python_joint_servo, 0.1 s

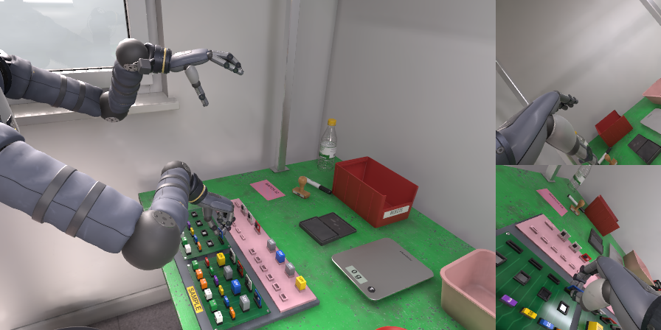R joints 54 28 -84 96 18 -79 74, 549 -101 805, 2 -16 -99, 100 -1 2, 2, tips 15 37 124, 24 54 124, 9 54 125, -10 43 56, -22 42 51. L joints 60 13 -50 117 4 -83 47, 587 -26 1191, 64 -18 -74, -72 20 -67, 96, tips 15 12 123, 21 -106 124, 4 -106 125, -13 -107 122, -28 -104 102. Torso joints 724. Base. Camera 239 -823 1421, 42 78 -46, 89 -46 3
right.servo_j([0.945, 0.489, -1.471, 1.683, 0.306, -1.376, 1.285])
right.gripper.move(0.002)
right.move_thumb(0.015, 0.037, 0.124)
right.move_index(0.024, 0.054, 0.124)
right.move_middle(0.009, 0.054, 0.125)
right.move_ring(-0.010, 0.043, 0.056)
right.move_little(-0.022, 0.042, 0.051)
left.servo_j([1.045, 0.229, -0.867, 2.036, 0.068, -1.443, 0.820])
left.gripper.move(0.096)
left.move_thumb(0.015, 0.012, 0.123)
left.move_index(0.021, -0.106, 0.124)
left.move_middle(0.004, -0.106, 0.125)
left.move_ring(-0.013, -0.107, 0.122)
left.move_little(-0.028, -0.104, 0.102)
torso.move(0.724)
base.move(0.000, 0.000, 0.000)

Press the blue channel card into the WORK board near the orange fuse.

right.servo_j([0.922, 0.533, -1.454, 1.696, 0.315, -1.289, 1.310])
right.gripper.move(0.000)
right.move_thumb(0.017, 0.060, 0.115)
right.move_index(0.022, 0.045, 0.120)
right.move_middle(0.006, 0.042, 0.118)
right.move_little(-0.021, 0.041, 0.051)
left.servo_j([1.045, 0.228, -0.868, 2.032, 0.068, -1.440, 0.820])
